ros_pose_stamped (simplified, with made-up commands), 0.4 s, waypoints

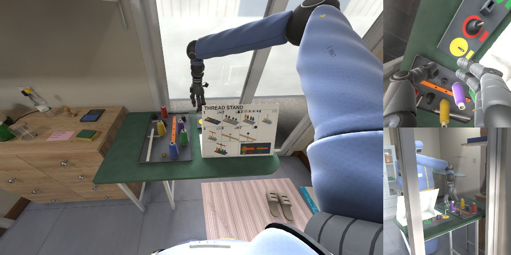R 874 -203 136, -1 -1 -100, -96 -30 1, 44, tips 0 -34 177, 15 33 178, -15 33 178. Base. Camera 139 -21 637, 72 -14 -68, -19 -98 0
pose: {position: {x: 0.8743, y: -0.2027, z: 0.1356}, orientation: {x: 0.805, y: -0.593, z: -0.004, w: 0.006}}
gripper: {position: 0.0445}
thumb: {thumb_x: 0.0000, thumb_y: -0.0343, thumb_z: 0.1768}
index: {index_x: 0.0152, index_y: 0.0326, index_z: 0.1782}
middle: {middle_x: -0.0152, middle_y: 0.0328, middle_z: 0.1784}
base: {forward: 0.0000, left: 0.0000, turn_left: 0.000}

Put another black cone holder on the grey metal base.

pose: {position: {x: 0.9064, y: -0.1061, z: 0.0791}, orientation: {x: 0.828, y: -0.561, z: -0.001, w: 0.000}}
gripper: {position: 0.0448}
thumb: {thumb_x: 0.0000, thumb_y: -0.0353, thumb_z: 0.1768}
index: {index_x: 0.0152, index_y: 0.0323, index_z: 0.1782}
middle: {middle_x: -0.0152, middle_y: 0.0329, middle_z: 0.1784}
